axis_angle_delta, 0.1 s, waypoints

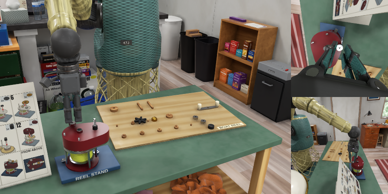R 911 -150 175, 0 0 -100, -96 -27 0, 24. Camera 1755 49 631, -91 3 -42, 3 100 2

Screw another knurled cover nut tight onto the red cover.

position: -2.7 4.6 3.9; rotation: 0.01 -0.01 1.00 12.1
